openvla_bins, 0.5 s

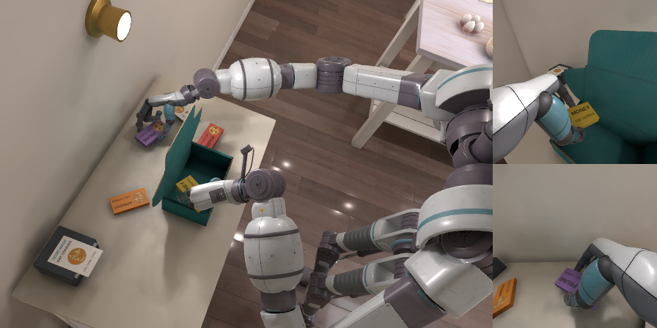R -328 -111 1264, -38 91 17, -92 -38 0, 35, tips 22 19 153, 22 93 155, 9 56 78. L -151 83 1079, -43 5 90, 84 -34 42, 32, tips 22 -22 153, 22 -93 154, 9 -56 78. Base. Camera 1112, 20 -51 -84

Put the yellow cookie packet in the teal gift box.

128 128 128 128 128 128 43 128 128 128 128 128 128 128 128 128 124 114 200 113 157 169 36 128 128 128 128 128 128 128 128 128 128 128 128
